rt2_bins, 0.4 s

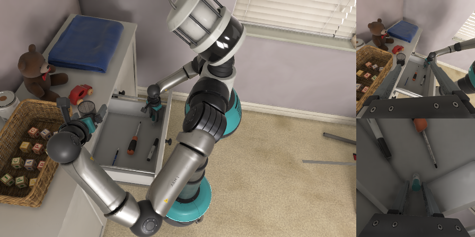R 269 -229 70, -2 -3 -100, 88 -48 0, 34. L 366 185 585, 22 -82 -52, -86 -41 29, 80. Camera 58 597 1199, 5 -61 -79, -97 -22 10

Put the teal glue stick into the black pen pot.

0 128 128 128 128 128 128 167 128 128 128 128 128 128 0
